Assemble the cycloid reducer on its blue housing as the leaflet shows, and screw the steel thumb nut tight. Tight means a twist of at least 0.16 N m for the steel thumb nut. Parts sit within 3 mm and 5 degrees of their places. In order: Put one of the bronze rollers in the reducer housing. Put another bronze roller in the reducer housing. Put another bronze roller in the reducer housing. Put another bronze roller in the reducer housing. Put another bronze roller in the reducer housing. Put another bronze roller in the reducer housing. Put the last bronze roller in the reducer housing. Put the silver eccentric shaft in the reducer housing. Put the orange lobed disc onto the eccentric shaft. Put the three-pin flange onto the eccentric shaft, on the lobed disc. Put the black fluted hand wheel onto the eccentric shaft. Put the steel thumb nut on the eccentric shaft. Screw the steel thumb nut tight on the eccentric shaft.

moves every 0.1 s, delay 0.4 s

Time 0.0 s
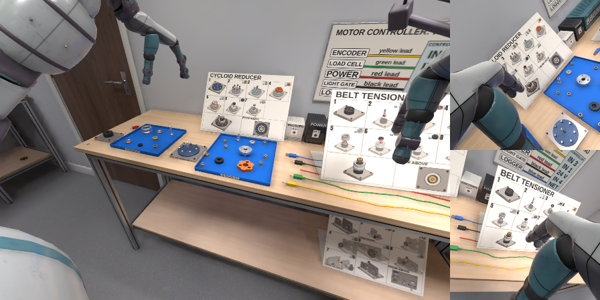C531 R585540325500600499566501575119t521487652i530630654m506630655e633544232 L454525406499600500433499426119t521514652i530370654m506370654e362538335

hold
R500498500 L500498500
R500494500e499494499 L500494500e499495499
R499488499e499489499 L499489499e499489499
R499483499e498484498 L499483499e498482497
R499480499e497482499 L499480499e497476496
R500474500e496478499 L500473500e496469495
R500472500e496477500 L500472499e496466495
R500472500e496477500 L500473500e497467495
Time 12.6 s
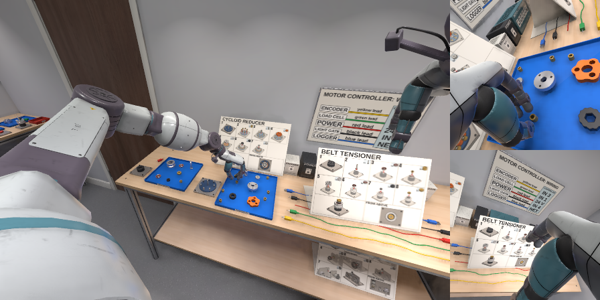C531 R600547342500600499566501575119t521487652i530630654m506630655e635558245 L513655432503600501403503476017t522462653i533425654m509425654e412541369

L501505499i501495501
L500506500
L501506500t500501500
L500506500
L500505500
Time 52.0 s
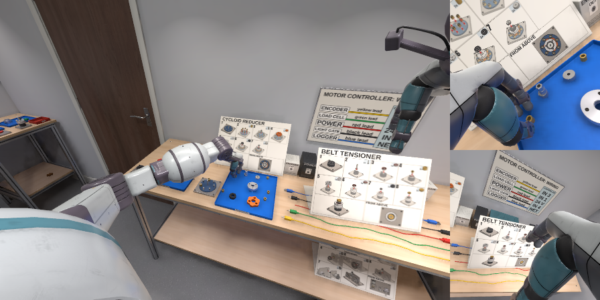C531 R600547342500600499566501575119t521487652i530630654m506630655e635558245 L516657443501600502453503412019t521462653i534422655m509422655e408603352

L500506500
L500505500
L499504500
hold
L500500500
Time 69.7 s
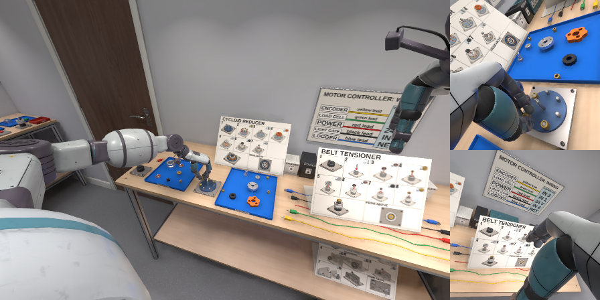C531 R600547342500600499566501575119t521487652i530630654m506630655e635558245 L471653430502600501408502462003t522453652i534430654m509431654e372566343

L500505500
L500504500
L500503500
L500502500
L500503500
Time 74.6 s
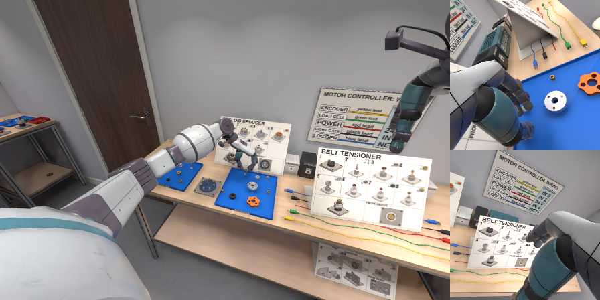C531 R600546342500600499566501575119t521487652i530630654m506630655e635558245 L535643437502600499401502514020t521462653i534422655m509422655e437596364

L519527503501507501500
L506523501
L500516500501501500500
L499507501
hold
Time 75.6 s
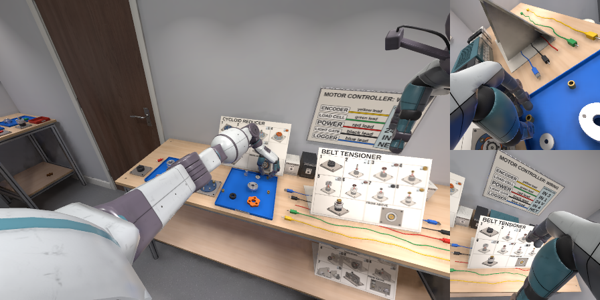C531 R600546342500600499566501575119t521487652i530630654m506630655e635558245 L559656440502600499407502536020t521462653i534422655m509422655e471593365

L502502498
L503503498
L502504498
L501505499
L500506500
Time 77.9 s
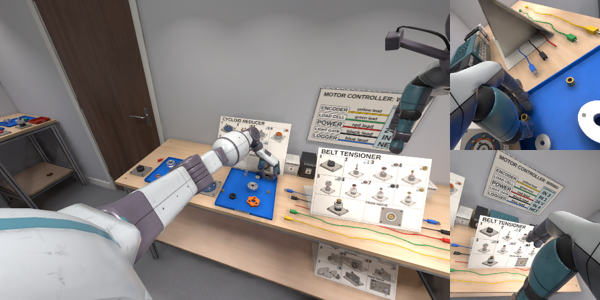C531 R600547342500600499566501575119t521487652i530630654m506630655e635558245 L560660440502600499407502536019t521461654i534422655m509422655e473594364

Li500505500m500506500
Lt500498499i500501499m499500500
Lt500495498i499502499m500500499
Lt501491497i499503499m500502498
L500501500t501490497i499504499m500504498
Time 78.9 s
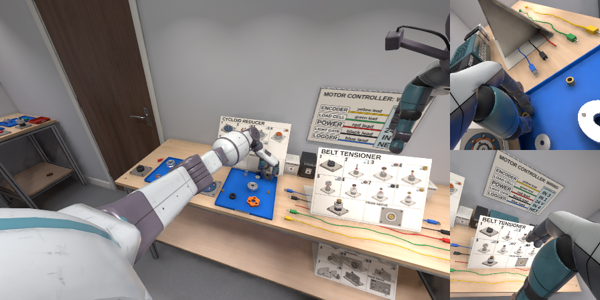C531 R600546342500600499566501575119t521487652i530630654m506630655e635558245 L560660439502600499407502536003t521453653i534429655m509431654e473594364

hold
L500501500
hold
hold
L500496500
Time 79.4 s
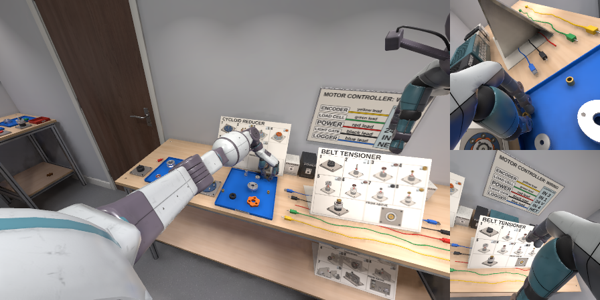C531 R600547342500600499566501575119t521487652i530630654m506630655e635558245 L560661440502600499407502536002t521453653i534430655m509432653e473594364

L500489500
L499479500500499500500
L495470498500497500500
L482466495500495500500
L469467492500494499500
L455476489500494499500
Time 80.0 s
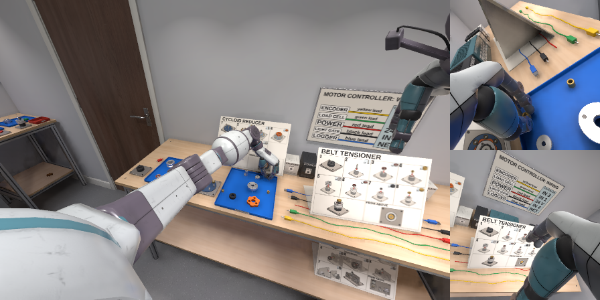C531 R600546342500600499566501575119t521487652i530630654m506630655e635558245 L560658439502600499407502536002t521453653i534430655m509432653e472594364

L447487486499494499500
L443496485499493500500e430506490
L443500485499493500500e431502488
L444500485499494499500e434498486
L443502485498494499500
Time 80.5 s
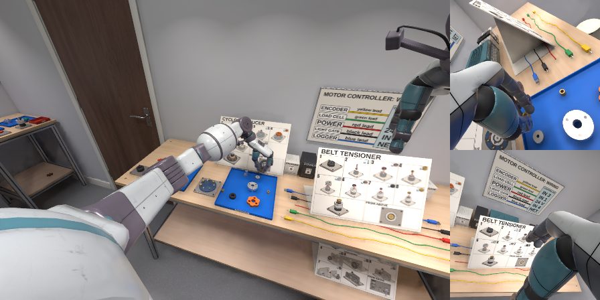C531 R600546342500600499566501575119t521487652i530630654m506630655e635558245 L547644436502600501404502527002t521453653i534430655m509432653e451596365

L443500486499493499500
L443500485499493500500
L443501484499493500500
L443500485499494500500
L446501486499494500500
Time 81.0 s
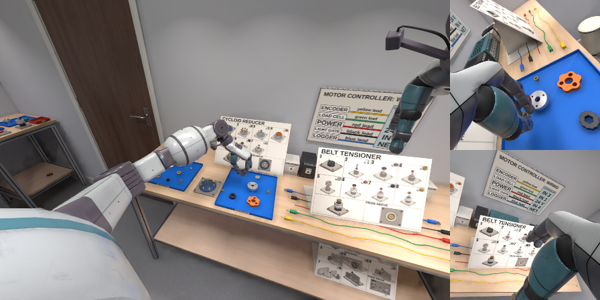C531 R600546342500600499566501575119t521487652i530630654m506630655e635558245 L518643428502600500401502516002t521453653i534430655m509432653e417597358

L449501487499494500500e451460481
L452503488499494500500e455445484
L453504488499495499500e461430488
L463512490500496499500e475443493
L478521495500497500500i498506498m500501500
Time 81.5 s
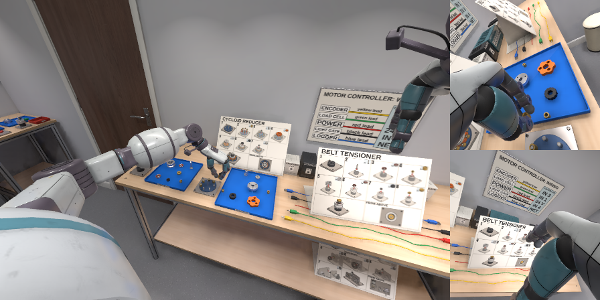C531 R600546342500600499566501575119t521487652i530630654m506630655e635558245 L491643421502600500400502504002t521453653i534430655m509432653e387587348

L492524498
L498517501
L500511501
hold
hold
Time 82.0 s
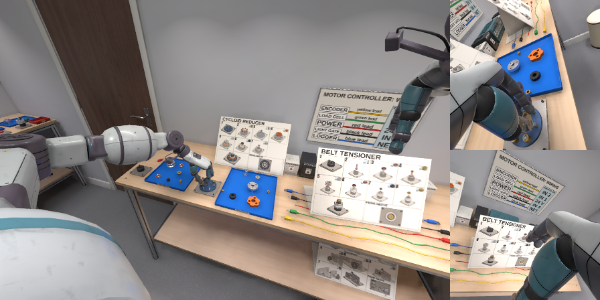C531 R600547342500600499566501575119t521487652i530630654m506630655e635558245 L473649416503600500400503497002t521453653i534430655m509432654e371562343

L499499499
hold
hold
L499503501
L498504501499500500500
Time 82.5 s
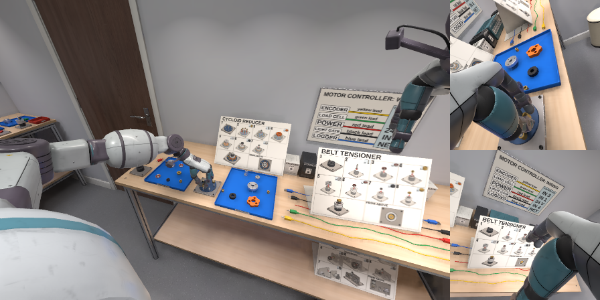C531 R600546342500600499566501575119t521487652i530630654m506630655e635558245 L473653416503600500400503497002t521453653i534430655m509432654e371565342

L498505501
L499503500
L500503500
hold
L500504500
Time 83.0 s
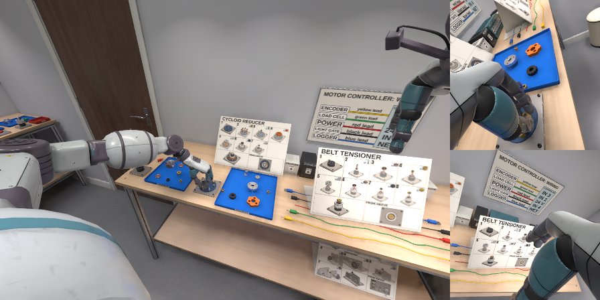C531 R600546342500600499566501575119t521487652i530630654m506630655e635558245 L472654416503600499400503497002t521453653i534430655m509432654e371565342

L500505500
L500506499
L500505500
L500505500
L500505500
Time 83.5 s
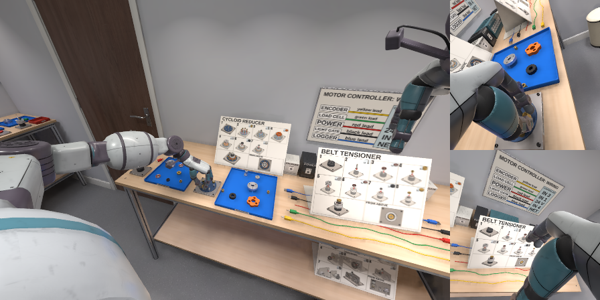C531 R600546342500600499566501575119t521487652i530630654m506630655e635558245 L472656416503600499400503497002t521453653i534430655m509432654e372567342

hold
hold
L500500500
Lt501493498i498507497m500502499
hold
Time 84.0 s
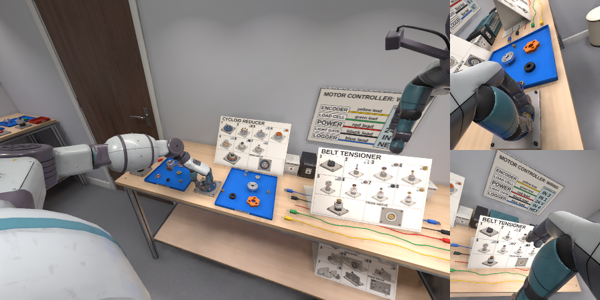C531 R600546342500600499566501575119t521487652i530630654m506630655e635558245 L472658416503600499400503497002t521453653i534430655m509432654e372569342

hold
hold
hold
Lt501495499i499505499m500501500
Lt500499500i500501500
Lt500501500i500499500m500499500
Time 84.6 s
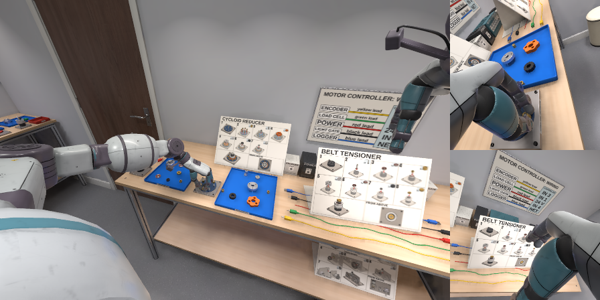C531 R600546342500600499566501575119t521487652i530630654m506630655e635558245 L472658416503600499400503497002t521453653i534430654m509432654e372569342

hold
Lt500501500m500498500
Li500499500
Lt500503500i500497500m500496500
Lt500507500i500493500m500491500
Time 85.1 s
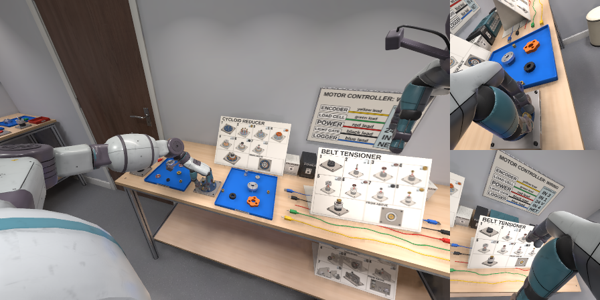C531 R600546342500600499566501575119t521487652i530630654m506630655e635558245 L472658416503600499400503497004t521454653i534428655m509432654e372569342

Lt501507500m500490500
Lt501504500i500497500m500494500
Lm500499500
Li500501500
L500499500
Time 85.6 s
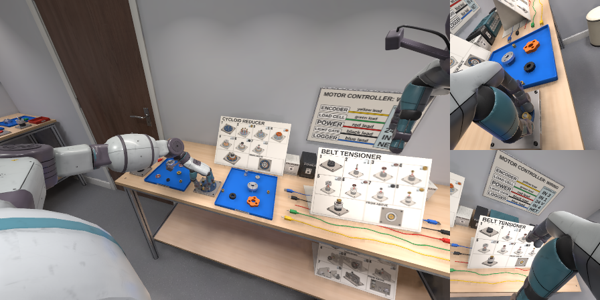C531 R600546342500600499566501575119t521487652i530630654m506630655e635558245 L472658416503600499400503497015t521459653i534423655m509425654e372569342

L500493500
L501484500500499500500
L505471499500497500500
L513465498500495500500
L530470498500491500500
L546482497500487500500
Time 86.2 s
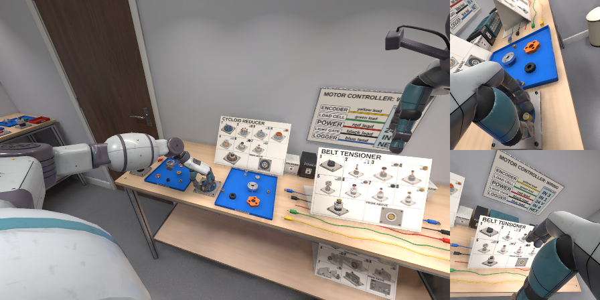C531 R600546342500600499566501575119t521487652i530630654m506630655e635558245 L472656416503600499400503497019t522462653i534422655m509422654e372568342

L557493496500485499500
L559497497501485499500
L559499496501485499500
L559499496501485500500
L559499495501486500500
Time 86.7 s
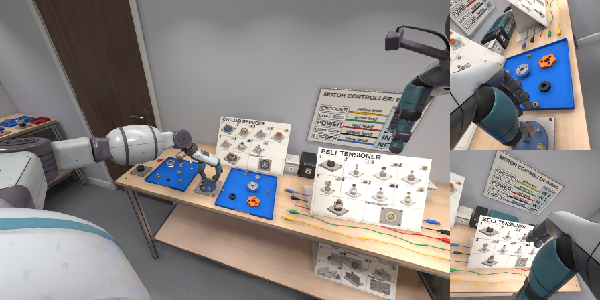C531 R600546342500600499566501575119t521487652i530630654m506630655e635558245 L486644415502600500402502482019t522462653i534422655m509422654e373565344

L559500496501486500500
L559501496501485500500
L559501496501485500500
L559501496501485500500
L557503496501486500500
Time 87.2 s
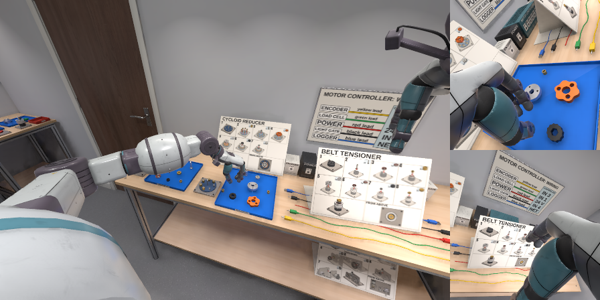C531 R600546342500600499566501575119t521487652i530630654m506630655e635558245 L515643413502600501410502458019t522462653i534422655m509422654e388585349

L553511495501486500500
L545518496501487500500
L530526497501490500500
L516527499501493500500
L505523499501496501500
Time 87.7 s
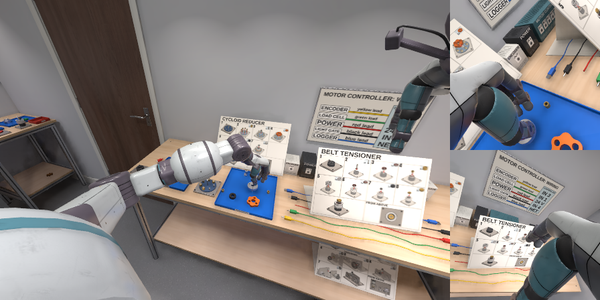C531 R600546342500600499566501575119t521487652i530630654m506630655e635558245 L544643411502600501423503436019t522462653i534422655m509422654e413603354

L501515499e501504498
L499507500
hold
hold
hold
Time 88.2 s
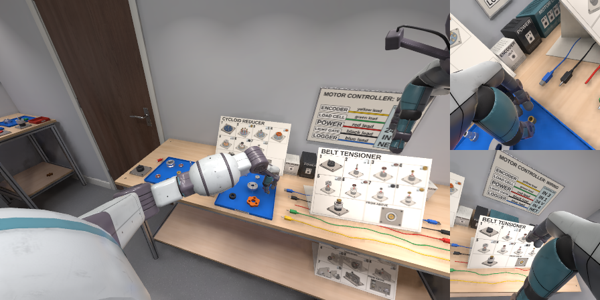C531 R600546342500600499566501575119t521487652i530630654m506630655e635558245 L555654410501600502433503426019t522462653i534422655m509422654e428613352

hold
L500501501
L501501502
L502502502500500499500
L503503502
L502505502
L501505501
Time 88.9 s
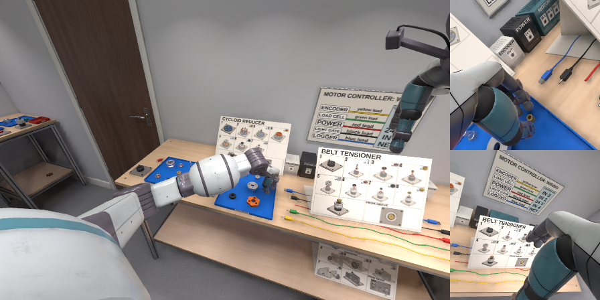C531 R600546342500600499566501575119t521487652i530630654m506630655e635558245 L554655411501600503433503426019t522462653i534422655m509422654e427613352

L500505500
L500506499
L500505500
L500506500
L500505500
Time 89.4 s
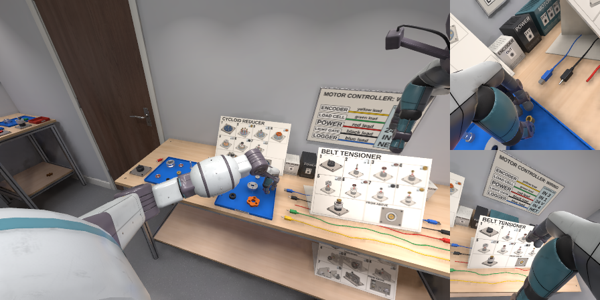C531 R600546342500600499566501575119t521487652i530630654m506630655e635558245 L555657411502600503433503426019t522462653i534422655m509422654e428614352

L500505500
L500503500
hold
L500500500
hold
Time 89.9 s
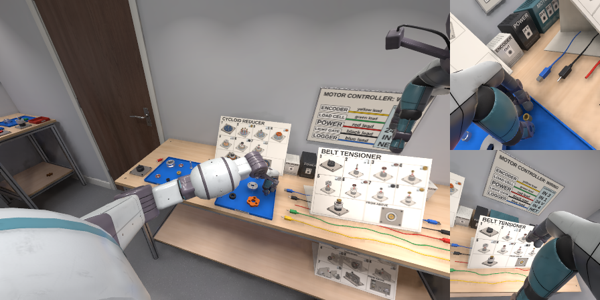C531 R600546342500600499566501575119t521487652i530630654m506630655e635558245 L555660411502600503433503426019t522462653i534422655m509422654e428615351

hold
hold
hold
hold
Lt500497500i500504500m500502501
Lt500496500i500505500m500504501
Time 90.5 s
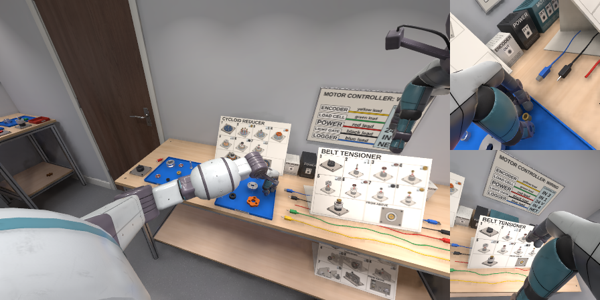C531 R600546342500600499566501575119t521487652i530630654m506630655e635558245 L555660411502600503433503426019t522462653i534422655m509422654e428615351

Lt500496500i500505500
Lt500496500i500506500m500505500
Lt500496500i500505500m500506500
Lt500496500i500506500m500506500
Lt500496500i500506500m500506500
L500501500t500498499i499502499m500501499
Lt500494498i499502498m500501498
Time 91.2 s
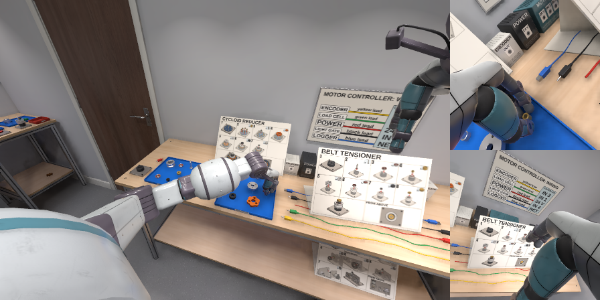C531 R600546342500600499566501575119t521487652i530630654m506630655e635558245 L555660411502600503433503426010t522457653i534428655m509426655e428615351

L500502500t500491497i498503498m500503498
Lm500503498
Lt501491497i499504499m500504498
Lm500504498
Li499505498
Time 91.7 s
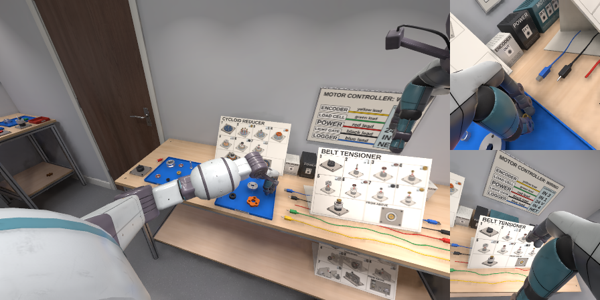C531 R600546342500600499566501575119t521487652i530630654m506630655e635558245 L555660411502600503433503426004t522456653i534432655m509431655e428615351

hold
hold
L500496500
L500490500
L499480501
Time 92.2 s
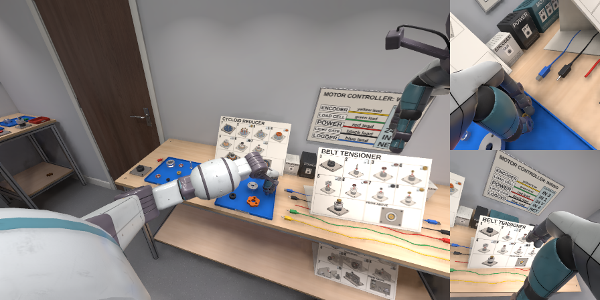C531 R600546342500600499566501575119t521487652i530630654m506630655e635558245 L555660411502600502433503426002t522454653i534433655m509431654e428615351

L496472500500499500500
L485465501
L471466501500498500500
L457475502500498500500
L448486502499498500500
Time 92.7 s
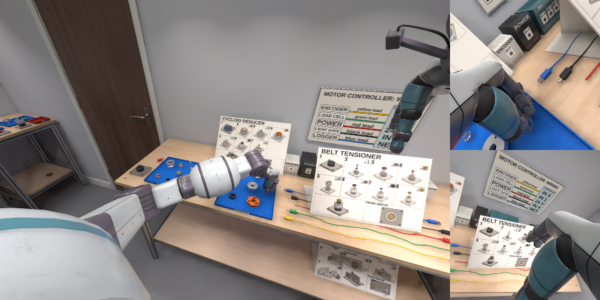C531 R600546342500600499566501575119t521487652i530630654m506630655e635558245 L555657411502600502433503426002t522454653i534433654m509431654e428614352

L444495502499498500500
L444498502499498500500e447471491
L444500502
L443500503499498500500
L443501502499498500500
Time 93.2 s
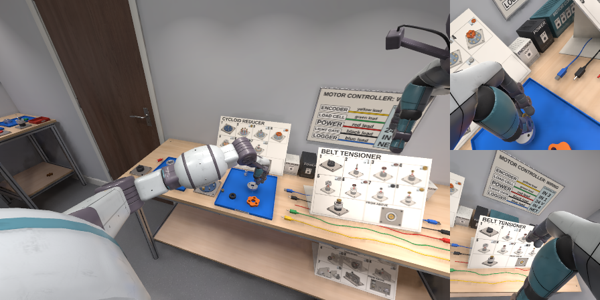C531 R600546342500600499566501575119t521487652i530630654m506630655e635558245 L540643412502600503435504424002t522454653i534433654m509431654e413606352

L443500503499498501500
L444500503500498501500
L444502503500498500500
L448504501499498500500
L453507502499498500500
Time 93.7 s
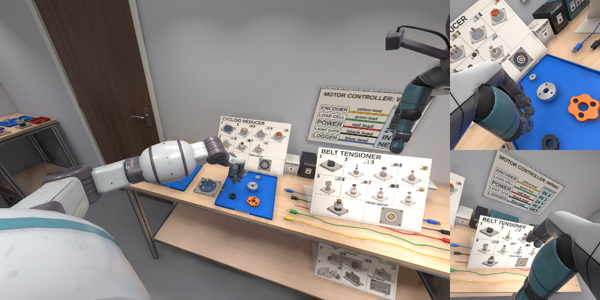C531 R600546342500600499566501575119t521487652i530630654m506630655e635558245 L511643413502600503438503422002t522454653i534433654m509431654e387589347

L469516501
L485523501
L497522500
L500514501
L500506501
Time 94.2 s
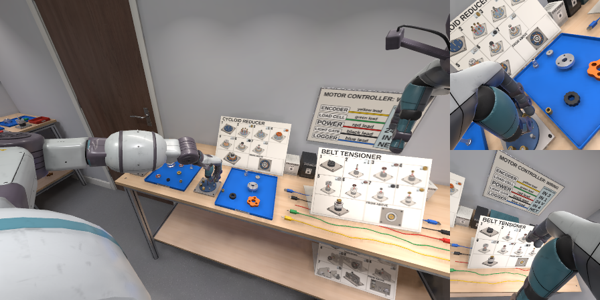C531 R600546342500600499566501575119t521487652i530630654m506630655e635558245 L485645415502600502440503420002t522454653i534433654m509431654e370557342

hold
hold
hold
hold
L500501500
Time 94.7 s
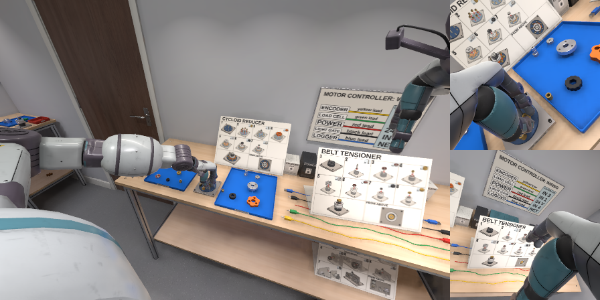C531 R600546342500600499566501575119t521487652i530630654m506630655e635558245 L481653415502600502441502420002t522454653i534433654m509431654e369558341

L501502500
L501503500500500501500
L500504500
hold
L500503500
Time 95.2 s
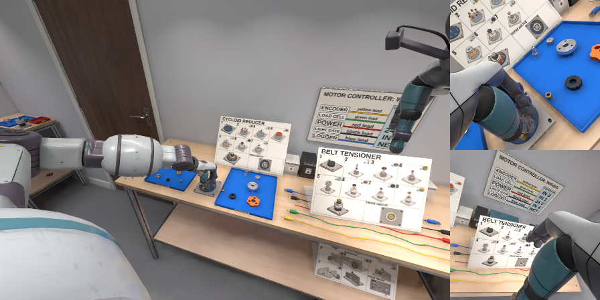C531 R600546342500600499566501575119t521487652i530630654m506630655e635558245 L481653415502600502441503420002t522454653i534433654m509431654e369558341

L500503500
L500503500
L500503500
L500504500
L500505500
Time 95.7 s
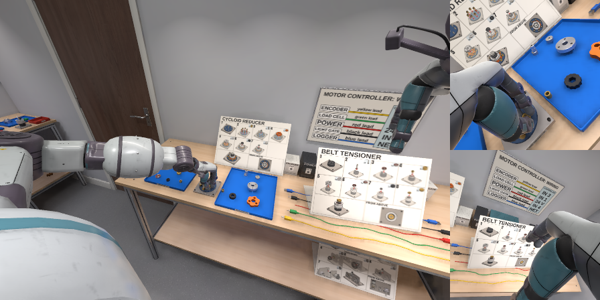C531 R600546342500600499566501575119t521487652i530630654m506630655e635558245 L481654415501600502441502420002t522454653i534433654m509431654e369560341

L500505500t500491498i499504499
L500505500
L500505500
L500504500
hold
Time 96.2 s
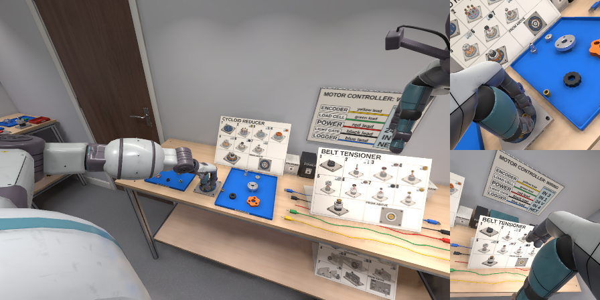C531 R600546342500600499566501575119t521487652i530630654m506630655e635558245 L481656415501600502441502420002t522454653i534433654m509431654e370562341

hold
Lt500494498i499503499m500503499
Lt500498500i500501500m500501500
Lt500501500i500499500m500499500
hold
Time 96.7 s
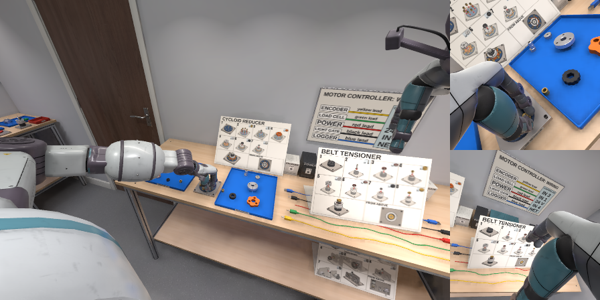C531 R600546342500600499566501575119t521487652i530630654m506630655e635558245 L481658415501600502441502420003t522455653i534432655m509430655e370564341

Lt500501500i500499500m500499500
Li500498500m500499500
Lt500503500i500496500m500497500
Lt500507499i500489500m500493499
Li500488499m500492499
Lt500503500i500489500m500496500
L500499500i500495500
L500494500i500500501
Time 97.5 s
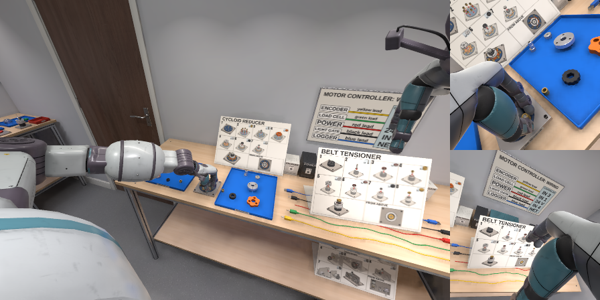C531 R600546342500600499566501575119t521487652i530630654m506630655e635558245 L481658415501600502441502420009t521458654i534430654m509427655e370564341

L500488501i500502501
L501476501500498500500
L505467500500497500500i500502500
L520468498500494500500i500502500
L534479496500491500500e514546504
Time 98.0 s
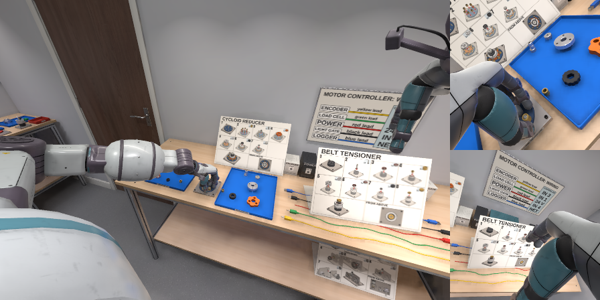C531 R600546342500600499566501575119t521487652i530630654m506630655e635558245 L481657415501600502441502420021t522462653i534419655m509422654e370563341

L539500496500489500500e522566505
L534516498500490500500e526564504
L522527498500492500500
L510526499501494500500
L502519499501497500500
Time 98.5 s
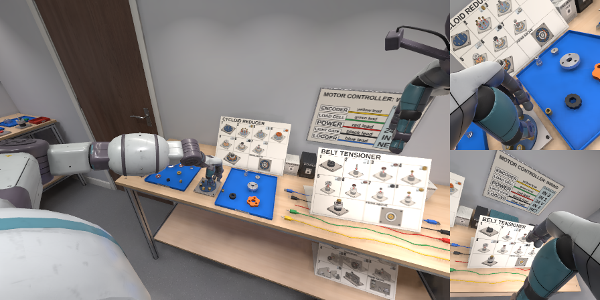C531 R600546342500600499566501575119t521487652i530630654m506630655e635558245 L490644414501600502449503414019t521462653i534422655m509422654e371565343

L500514499
hold
hold
hold
hold
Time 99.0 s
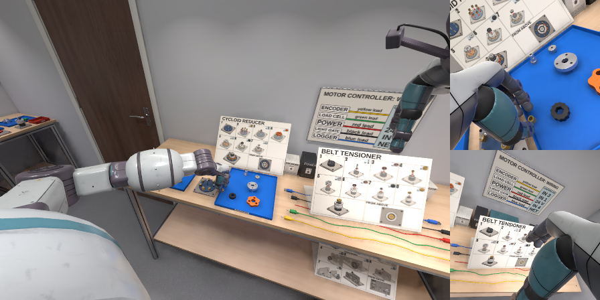C531 R600546342500600499566501575119t521487652i530630654m506630655e635558245 L497654413501600502459503409019t521462653i534423655m509422654e380586342

hold
L501500503502500499500
L503500507503500498500
L505500512505500498500
L505500514506500497500
L504501512505500498500
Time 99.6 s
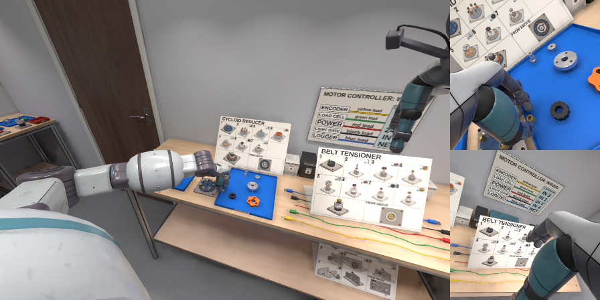C531 R600546342500600499566501575119t521487652i530630654m506630655e635558245 L497655413501600503458503409019t521462653i534423655m509422654e380587342

L502502508503500499500
L502503504
L501503501
L500503500
hold
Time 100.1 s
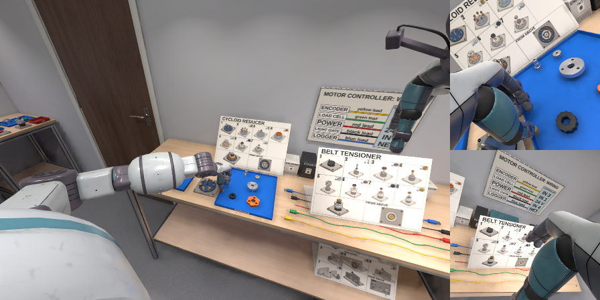C531 R600546342500600499566501575119t521487652i530630654m506630655e635558245 L499655419505599510459511410019t521462653i534423655m509422654e381590341

L500501500
L501501499
L503501499
L504501499
L505501499
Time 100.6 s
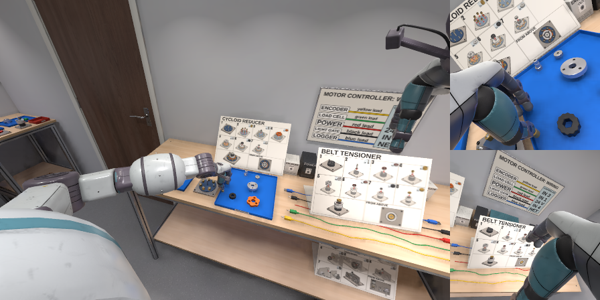C531 R600546342500600499566501575119t521487652i530630654m506630655e635558245 L500656420505599511459512410019t521462653i534423655m509422654e382592341

L505501498t501501500
L505501498
L504501498
L504501498t502502500
L504501498
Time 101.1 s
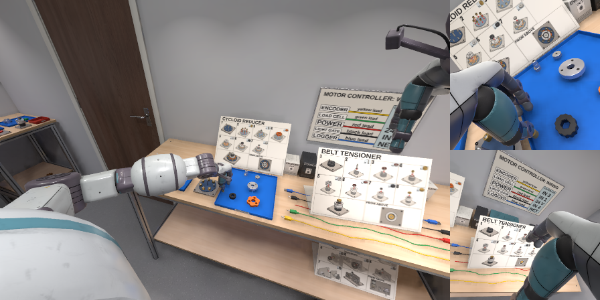C531 R600546342500600499566501575119t521487652i530630654m506630655e635558245 L501656420505599511459512410019t520461653i534423655m509422654e383593341

L505501498t502502501
L505501498
hold
Lt502501501
L500499500
